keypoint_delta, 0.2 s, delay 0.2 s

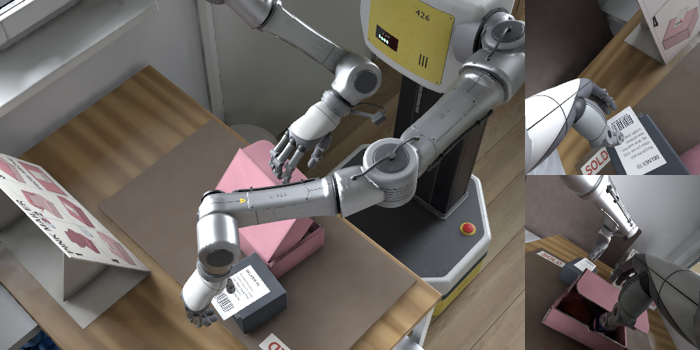R 26 1378 980, -27 94 -21, -74 -34 -58, 69, tips 12 8 134, 25 93 136, 6 94 135, -12 95 131. L -146 1475 734, 34 91 23, 76 -41 51, 45, tips 14 -20 134, 25 -82 136, 7 -81 136, -12 -82 131. Base. Camera 1591, -3 82 57, 100 4 0

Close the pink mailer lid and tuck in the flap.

R477487482511497509514512512t500503500i500498500m500497500r500496500 L500500500496502498503498502t500500500i500501500m500500500 B500500500
